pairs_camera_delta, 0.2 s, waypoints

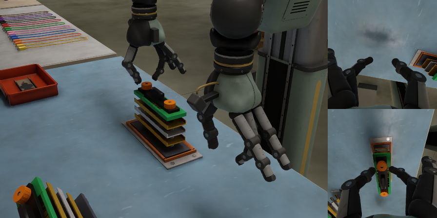R -43 -84 916, 2 90 44, 87 -23 44, 31, tips 0 -25 144, 23 91 138, 0 23 146, -23 94 136. L 109 68 624, 2 90 44, -64 -33 70, 44, tips 0 32 145, 23 -103 129, 0 -30 147, -23 -101 131. Base. Camera 488, -1 -90 -45

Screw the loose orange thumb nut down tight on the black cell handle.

R: position x=-1 y=-1 z=+0 rotation rx=-0.4 ry=-26.6 rz=-12.7 grip=+1 thumb thumb_x=+0 thumb_y=-1 thumb_z=+1 index index_x=+0 index_y=+11 index_z=-8 middle middle_x=+0 middle_y=+1 middle_z=+1 ring ring_x=+0 ring_y=+8 ring_z=-5 | L: position x=-1 y=+0 z=+0 grip=+1 thumb thumb_x=+0 thumb_y=+0 thumb_z=+0 index index_x=+0 index_y=+0 index_z=+0 middle middle_x=+0 middle_y=+0 middle_z=+0 ring ring_x=+0 ring_y=-2 ring_z=-2 | base forward=+0 left=+0 turn_left=+0.0
